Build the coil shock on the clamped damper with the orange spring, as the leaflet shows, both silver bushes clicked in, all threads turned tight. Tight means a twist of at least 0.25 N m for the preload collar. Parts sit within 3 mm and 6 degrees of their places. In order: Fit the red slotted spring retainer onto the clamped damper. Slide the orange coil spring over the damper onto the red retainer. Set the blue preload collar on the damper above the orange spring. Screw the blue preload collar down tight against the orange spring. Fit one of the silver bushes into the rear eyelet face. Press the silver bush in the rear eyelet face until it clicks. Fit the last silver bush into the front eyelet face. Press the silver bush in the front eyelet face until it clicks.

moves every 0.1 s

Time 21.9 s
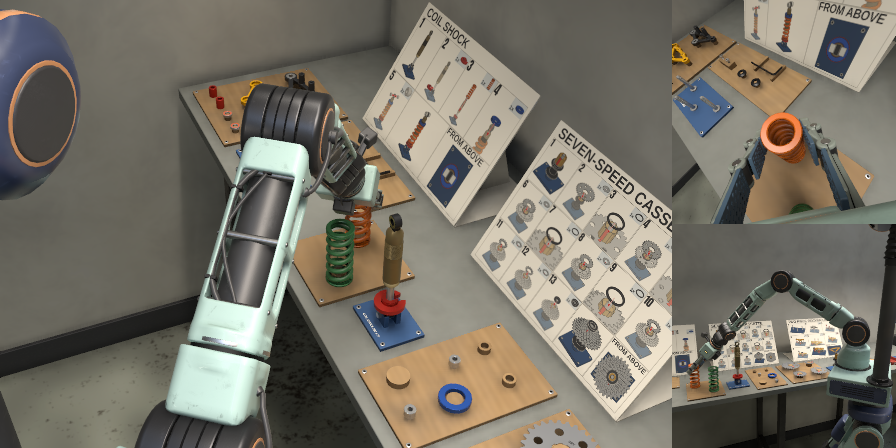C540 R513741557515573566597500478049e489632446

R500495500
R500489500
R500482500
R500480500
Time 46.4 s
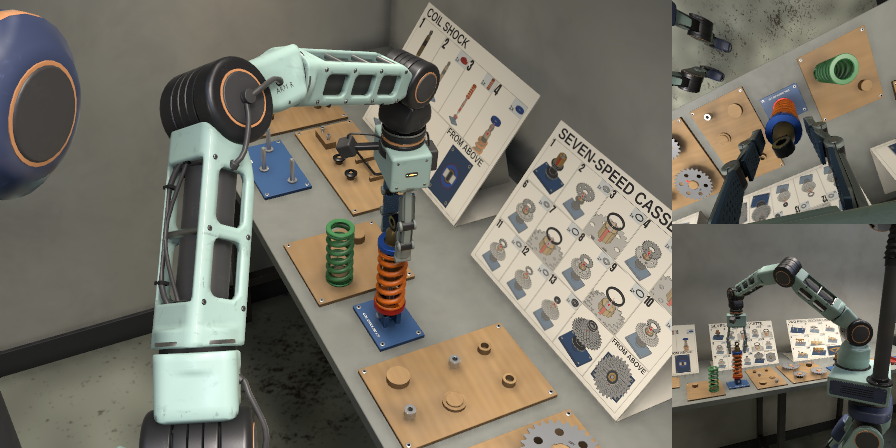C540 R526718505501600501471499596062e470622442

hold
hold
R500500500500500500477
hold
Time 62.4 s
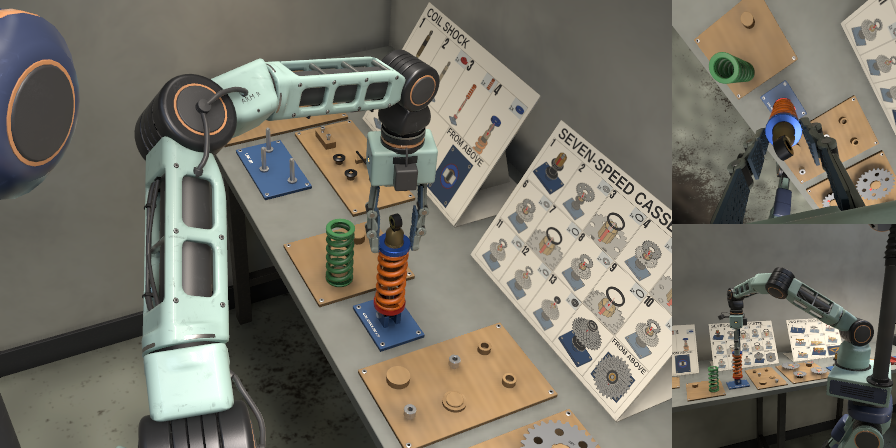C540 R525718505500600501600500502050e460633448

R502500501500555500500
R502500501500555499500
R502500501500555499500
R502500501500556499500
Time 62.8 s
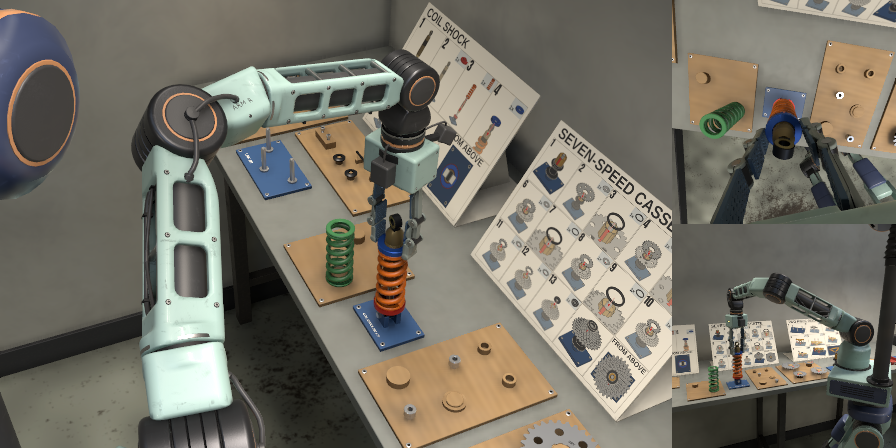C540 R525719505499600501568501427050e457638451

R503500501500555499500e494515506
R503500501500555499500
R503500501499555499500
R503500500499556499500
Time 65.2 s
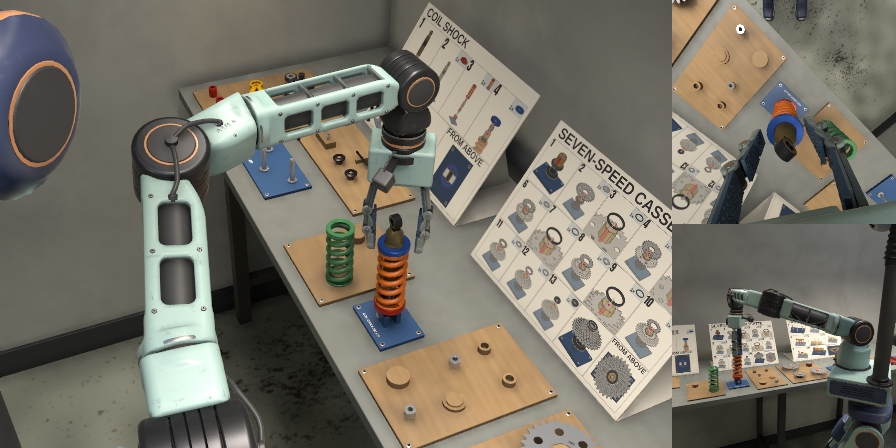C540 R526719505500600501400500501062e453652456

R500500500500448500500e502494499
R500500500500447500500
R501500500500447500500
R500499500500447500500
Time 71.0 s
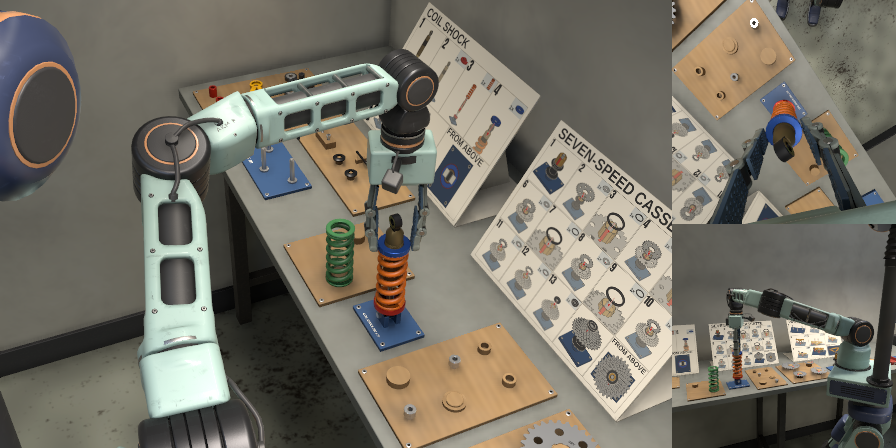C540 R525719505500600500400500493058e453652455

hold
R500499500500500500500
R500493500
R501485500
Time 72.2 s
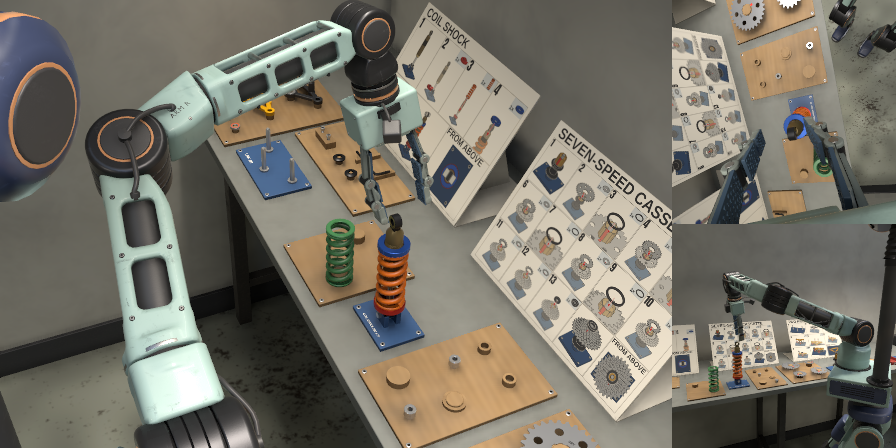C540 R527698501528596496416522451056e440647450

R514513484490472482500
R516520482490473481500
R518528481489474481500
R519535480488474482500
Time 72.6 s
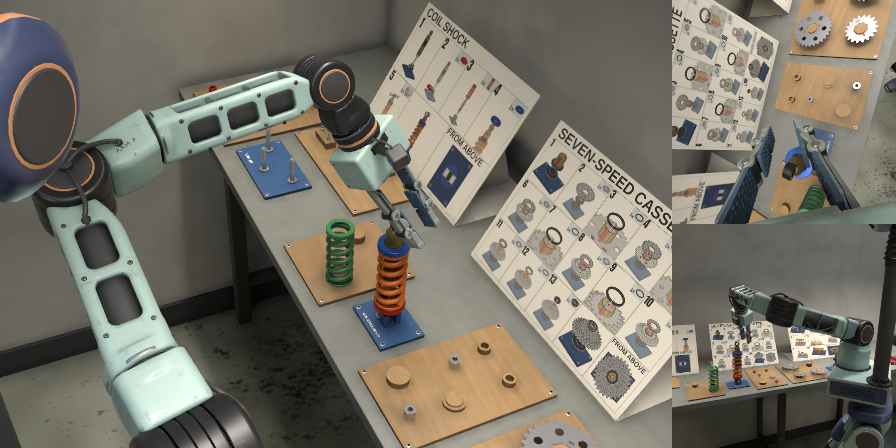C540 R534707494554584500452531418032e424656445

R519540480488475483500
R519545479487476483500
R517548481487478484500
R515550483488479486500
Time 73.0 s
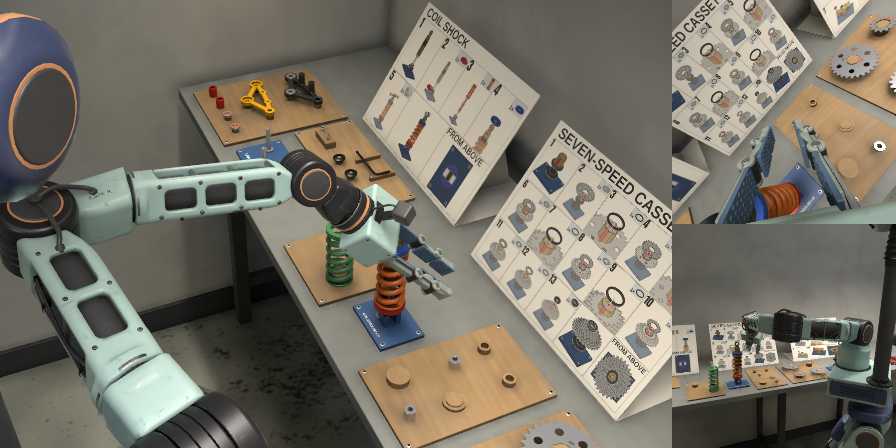C540 R542725486572568509492521403032e414666441

R512543485489482488500
R509536488491486491500e506497504
R506532492493489493500e508498506
R505527492494491495500e502515504
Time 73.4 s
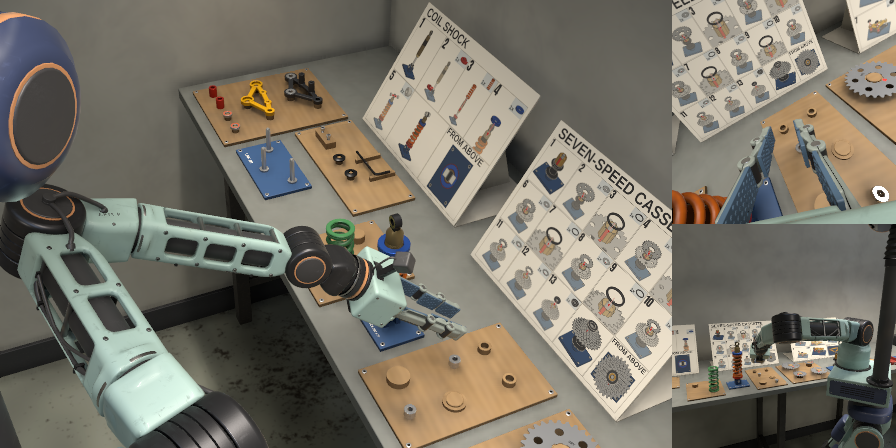C540 R546742481579558518517507402032e415667442

R504521493494492496500e491538498
R502511498e493533497
R500504500499498499500e497513498
Re498501499
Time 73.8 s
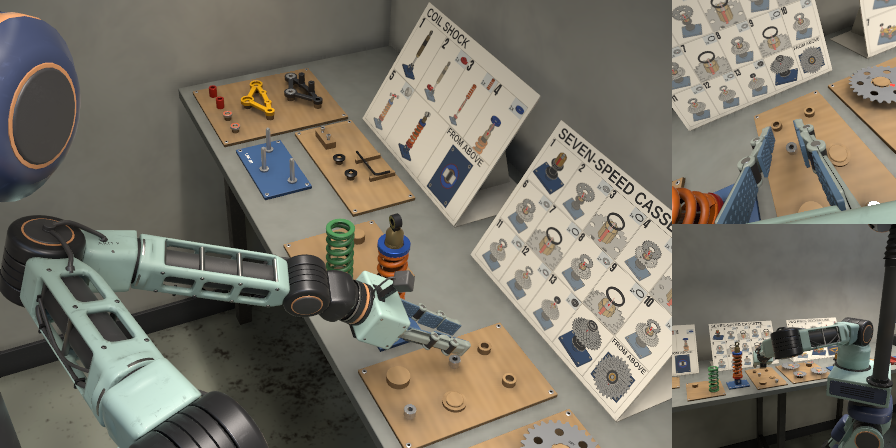C540 R548748479581556521524501403032e413678441

hold
hold
hold
R500501500
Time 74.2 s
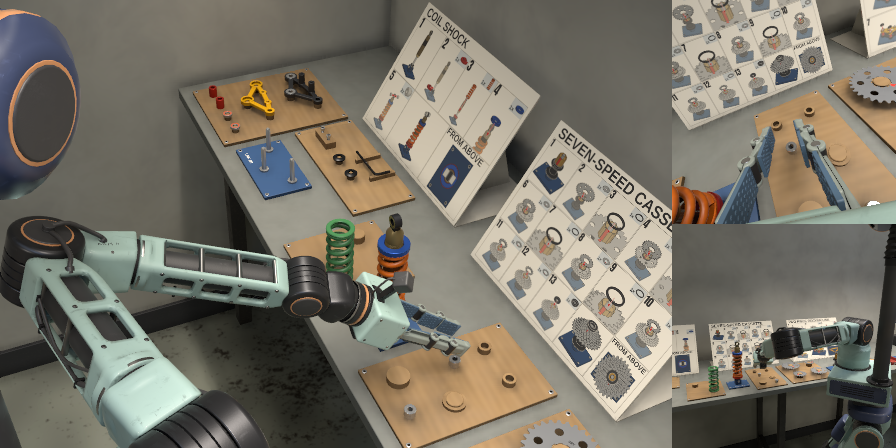C540 R547748479581556521524501403032e413678441

R501505500
R501510499
R501515499
R501517500e501517500
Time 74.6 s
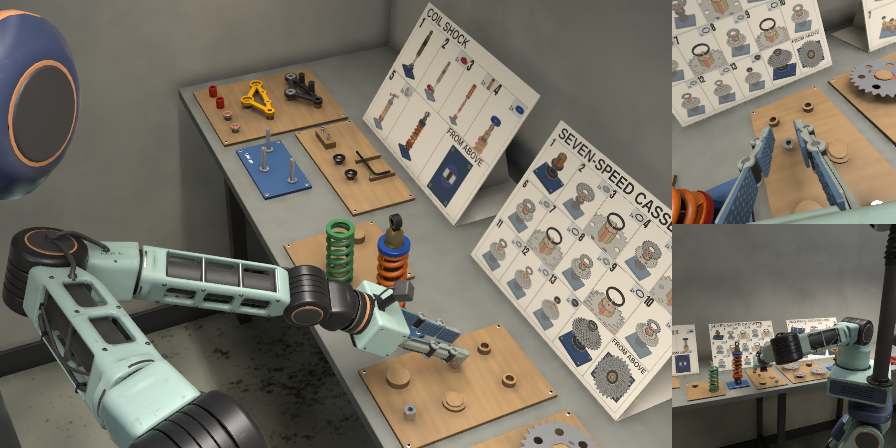C540 R548753479581556521524501403032e413682441

R501515501e502516500
R501513500e502513500
R501510500e500507500
R501507500e500505500
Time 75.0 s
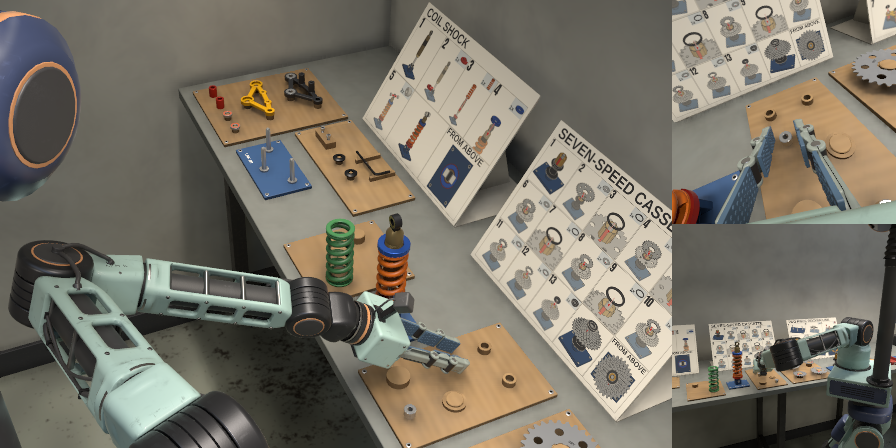C540 R548758479581555521524501403032e414688441

R500503500e499504499
R500501500e500501500
Re499499500
R500500500500500500475e500500500
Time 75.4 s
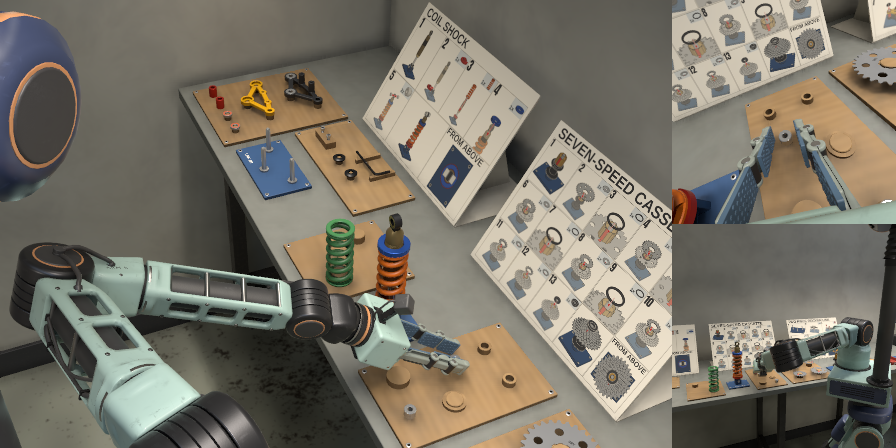C540 R548759479581556521524501403032e414689441

hold
hold
hold
hold
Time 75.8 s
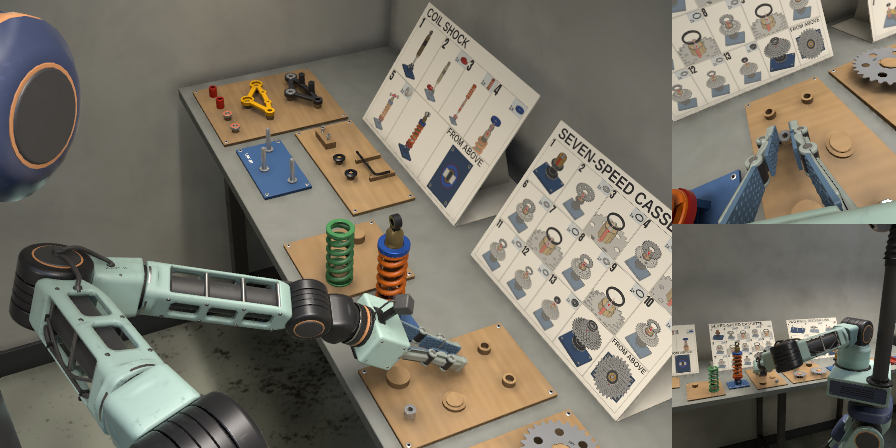C540 R548759479581556521524501403018e414689441

hold
R500499500e500499500
R500493500e499494500
R500487500e500489501
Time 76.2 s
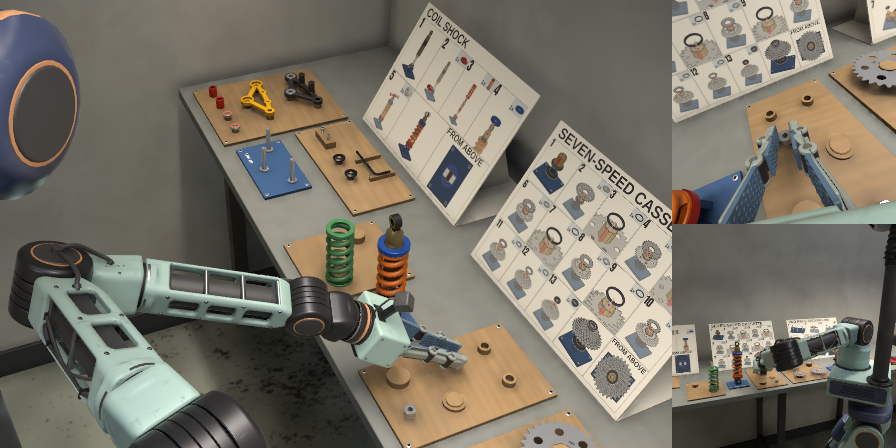C540 R548756479581555521525501403018e414688441

R500484500e499485501
R500485500e501487501
R500491500e499491500
R500497500e500497500
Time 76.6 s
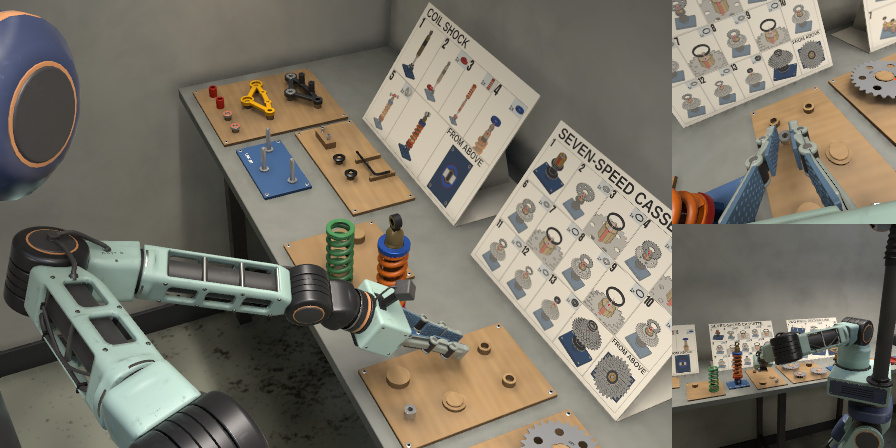C540 R548752479580556521524501403018e413682441

Re500500500
Re500500500
Re500500500
Re501502500
R499499500500500501500
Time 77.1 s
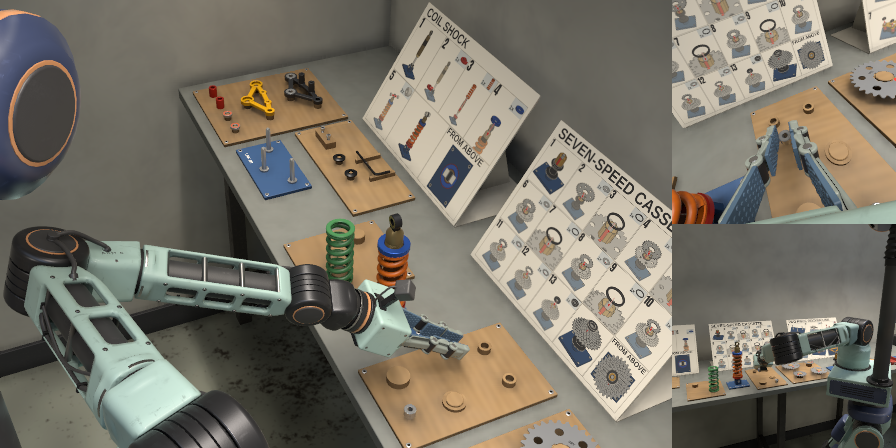C540 R548751479581556521524501403018e413683441

R494493503499500505500
R488485505498499510500
R482476507497499516500e518429503
R478470509497498521500e522428498
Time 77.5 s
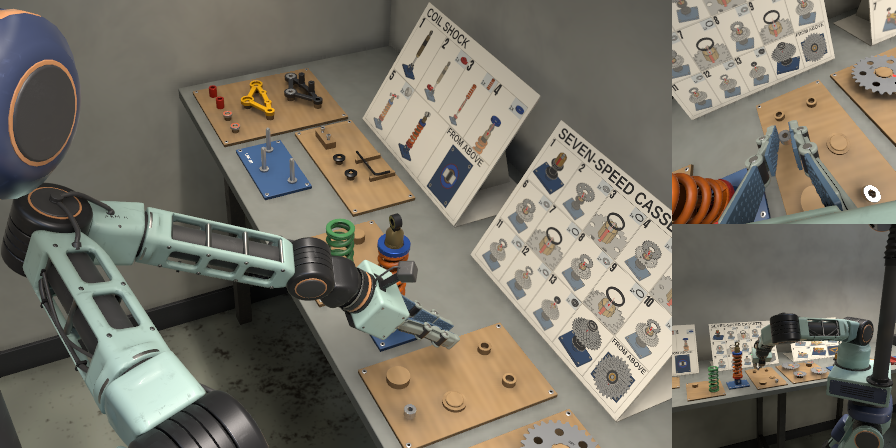C540 R543745481571567520526502403018e417663443

R479465510497497525500
R481463510498497527500
R486463509499496527500
R490464510500495528500
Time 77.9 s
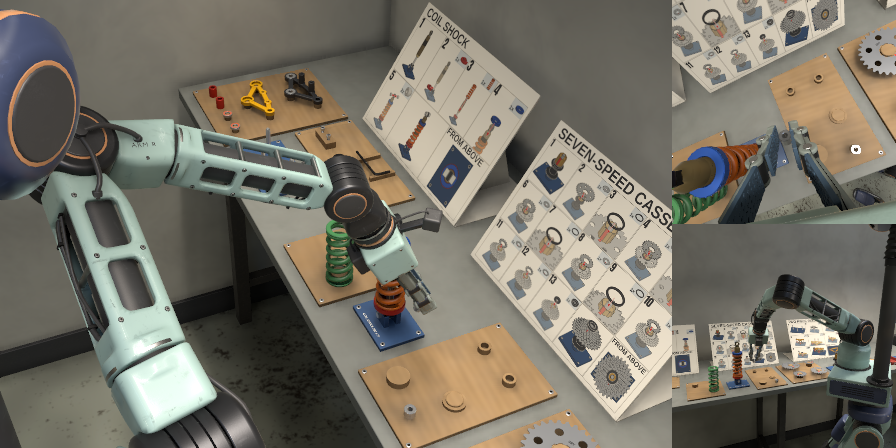C540 R535729485540589520529509405018e431636440

R495467510502494528500
R500470511503494527500
R503472512505493527500
R505476514506492527500e569492504
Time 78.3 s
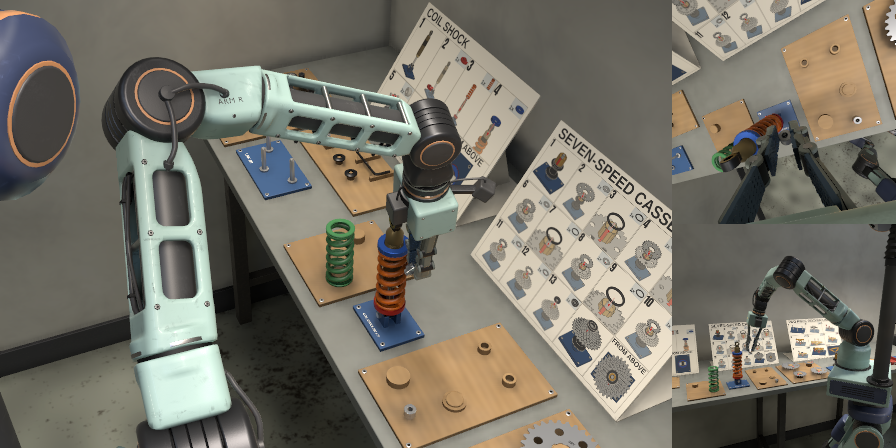C540 R534716490499597525531524408018e457622440

R507481516508491526500e569504506
R508485518509489526500
R509491521509488525500
R507496524510487524500
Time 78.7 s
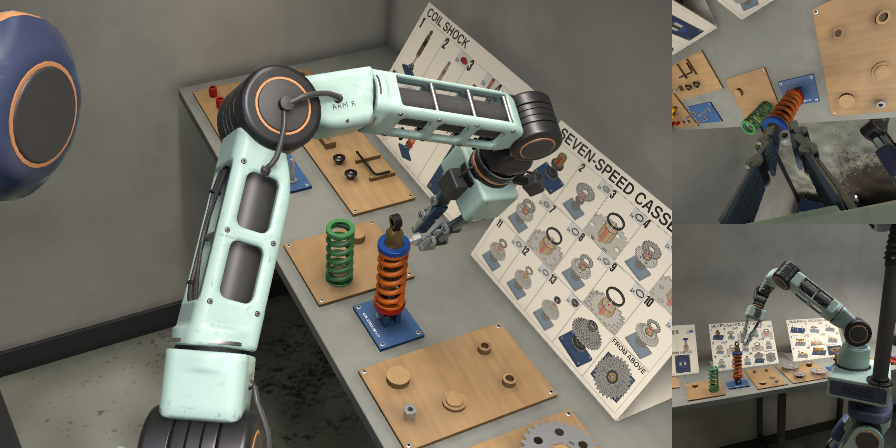C540 R538708497460586531532545417018e487627443

R504500525510487522500
R501503523510487519500
R497505519508489515500e547534494
R495505513506493511500e533523493
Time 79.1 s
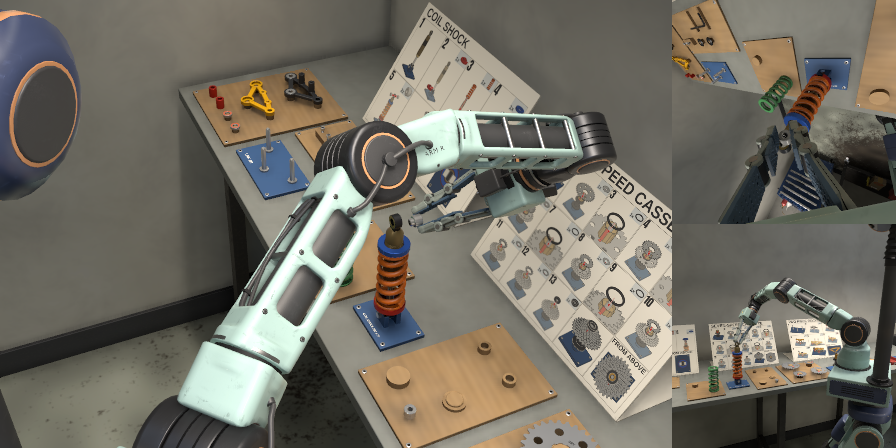C540 R538709507432567528533563429018e512644443

R494502506504497506500e515511497
R494502502502499503500
R496501500
hold
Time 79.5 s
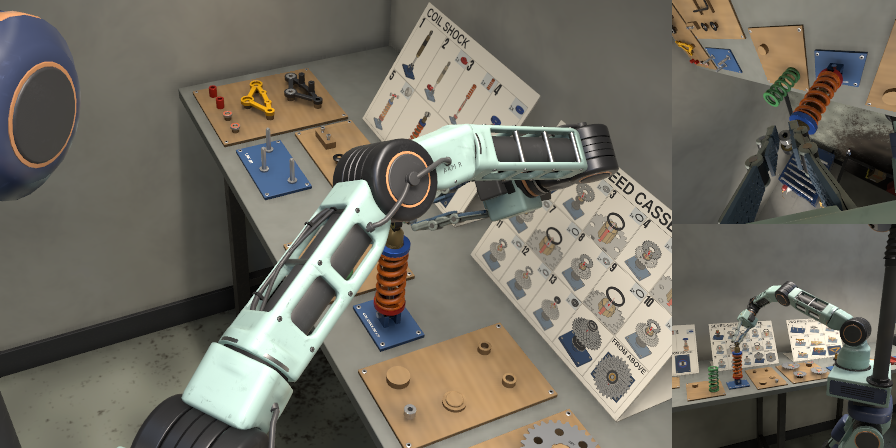C540 R536710508427562529531567433018e516646442

hold
R499500500
R498499500
R497499500500499500500
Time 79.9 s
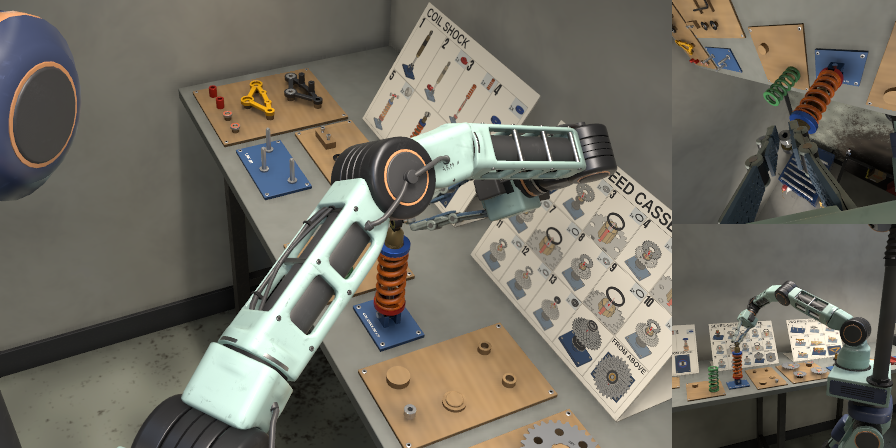C540 R535709508427562528531567433018e515646442

R496499499e500495498
R496500498e501492496
R496500497e499492497
R495500497
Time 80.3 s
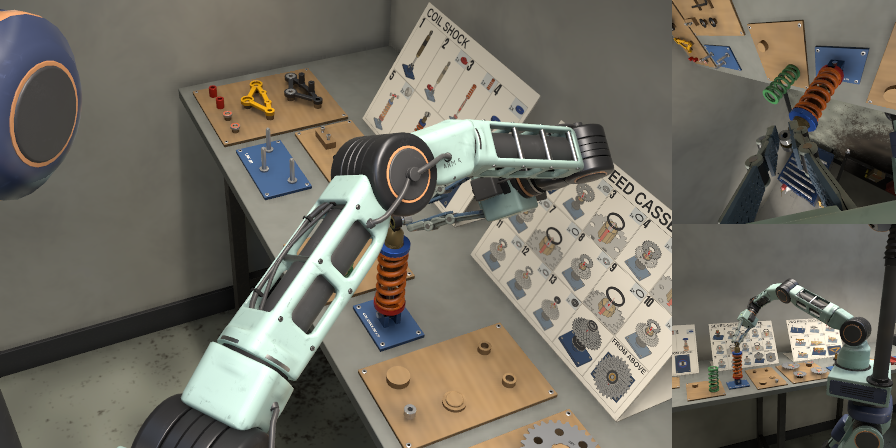C540 R534709507427562528531567433018e515643441

R494500499
hold
R498501500
hold
hold
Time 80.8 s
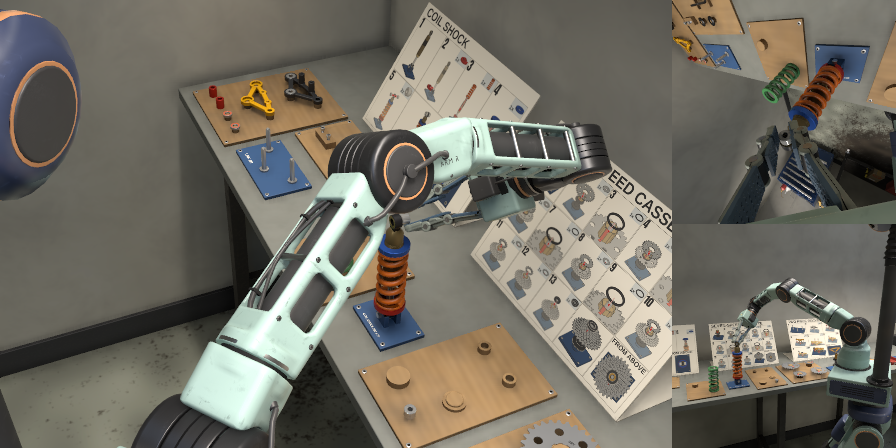C540 R534709507427562528531567433018e514642441

R496501499
R494501498
R491501497
R488501495
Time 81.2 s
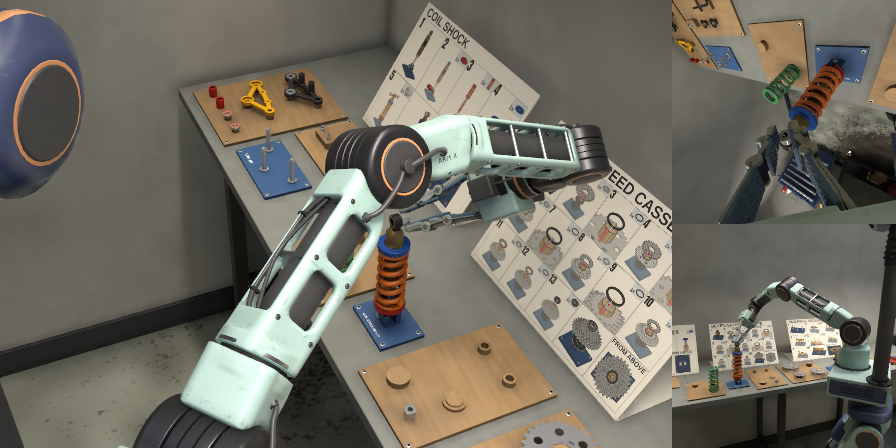C540 R533709506428562530531568433018e513641441

R486501495
R487501495
hold
hold
hold
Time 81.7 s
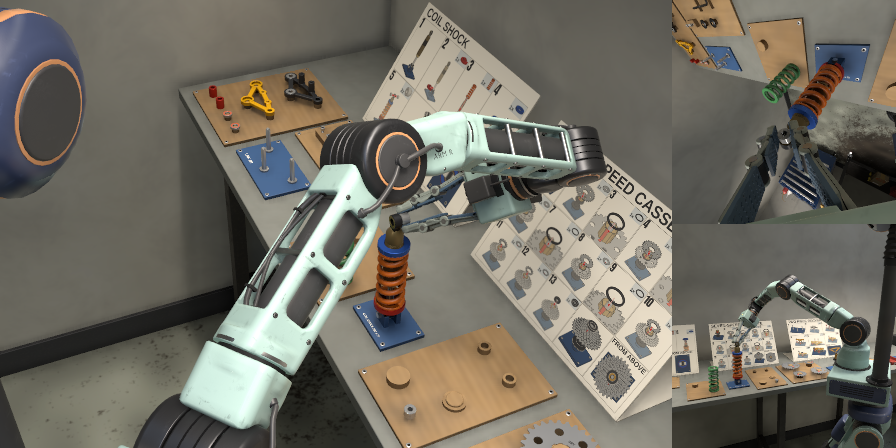C540 R532709506428563530531567433018e512639441

R491501497
R493501498
R496501499
R497500500499498501510
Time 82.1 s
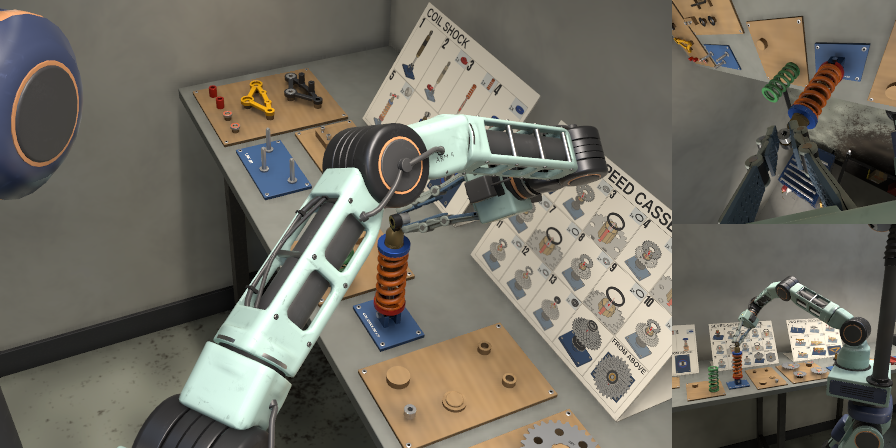C540 R532709506427562529531567433018e513640441

R497500500499498500507
R497500500
hold
R501501500
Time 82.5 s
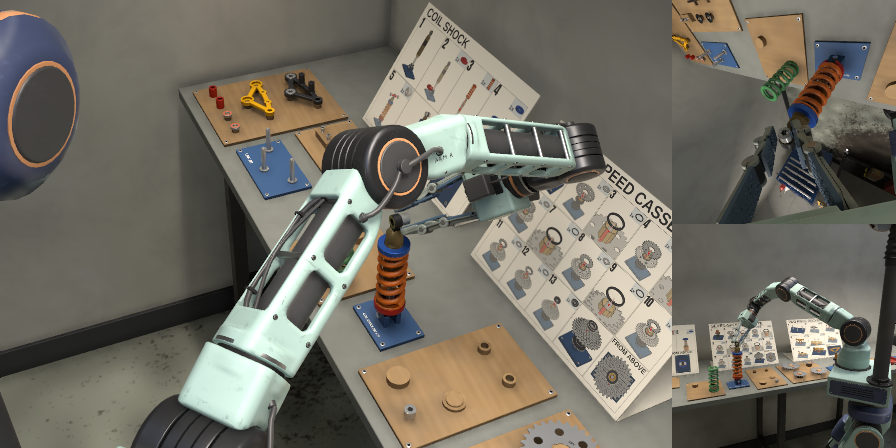C540 R532709506427563527532567433025e513641441

R505501502
R510500504
R512500506
R510500505
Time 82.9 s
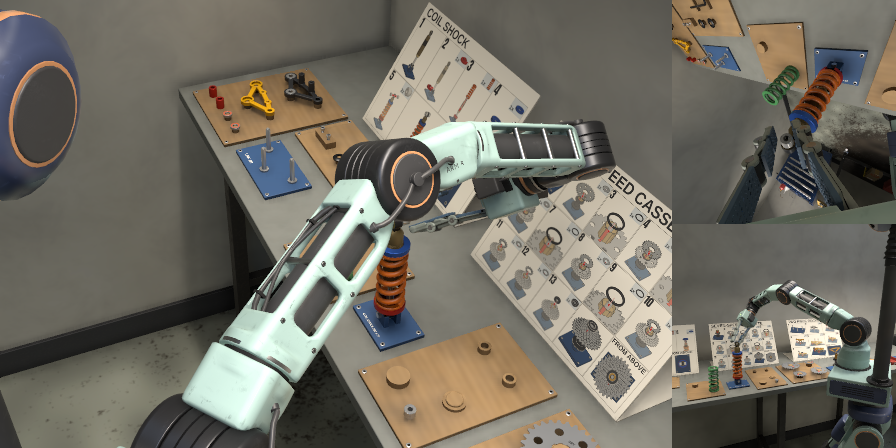C540 R536709508427563527532567433025e516645441

R506500503
hold
hold
R500500500500500500475
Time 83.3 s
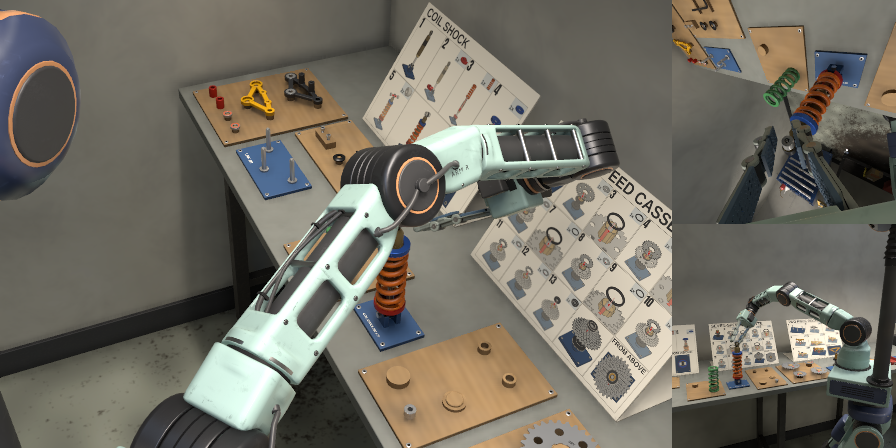C540 R537709509427563527532567433025e518647441

hold
hold
hold
hold
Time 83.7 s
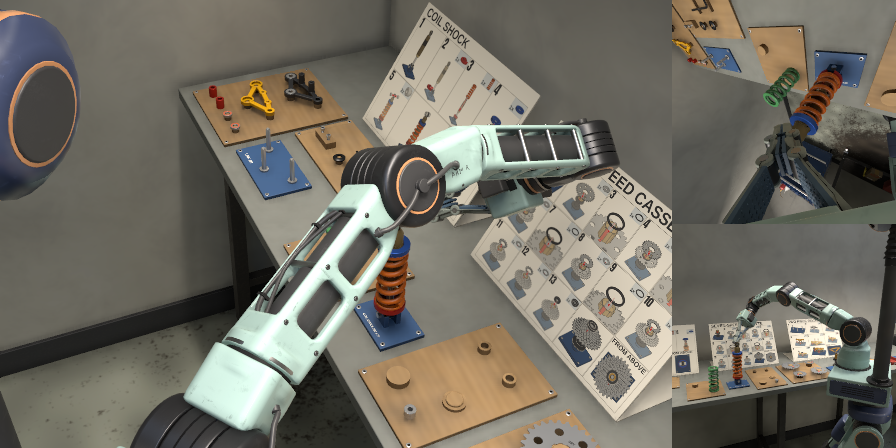C540 R537709509427563527532567433000e518647441

hold
hold
R498500499
R495500498
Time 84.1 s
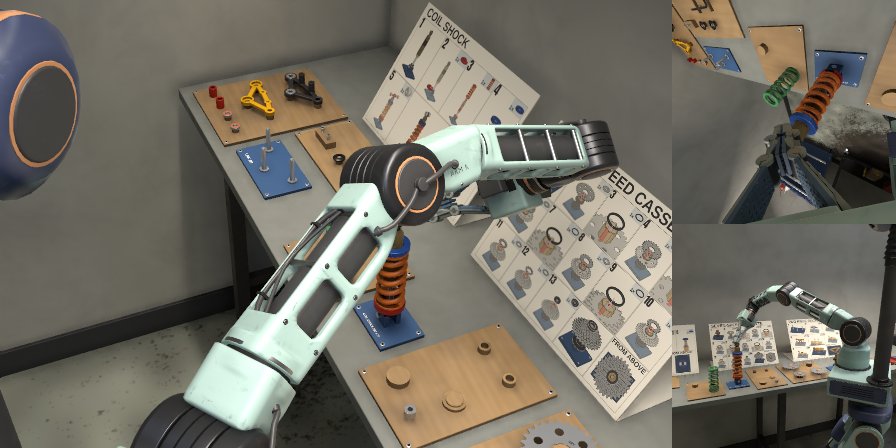C540 R536709508427562527532567433000e518646441

R491499496
R489500495
R487500494500500501500
R484500493
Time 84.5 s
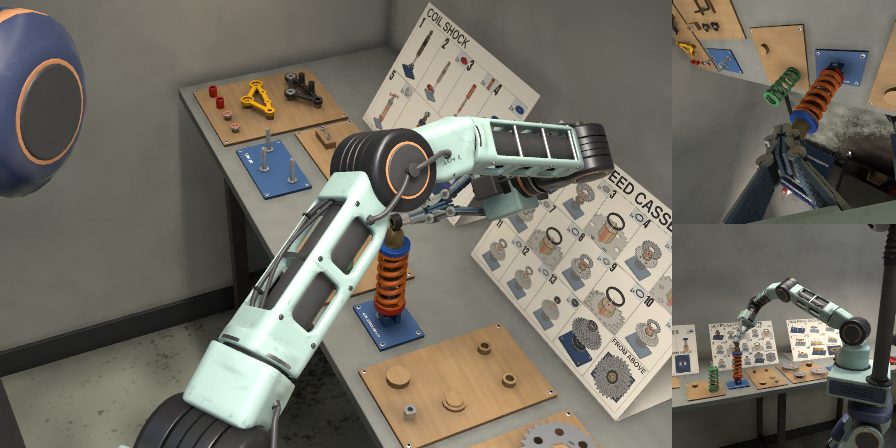C540 R535709508428563530531567433000e514642441

R484500493
R485501493
R490501496
R496501498
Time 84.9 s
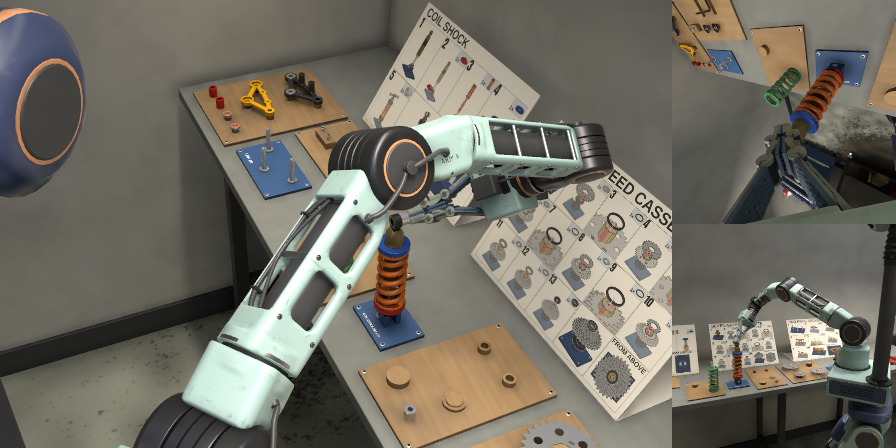C540 R535709508428563530531567433000e514641441

R500501501
R504500502
R504500502
hold
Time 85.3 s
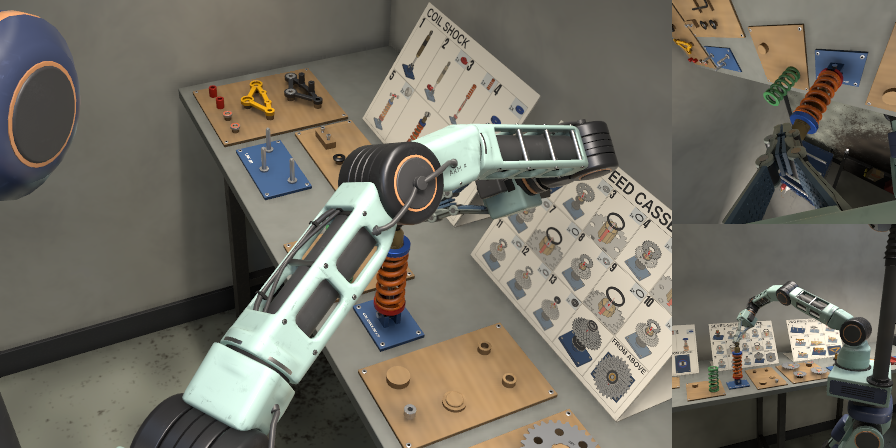C540 R536709508427562527532567433000e517646441

hold
hold
R500500500500500500532
hold
hold
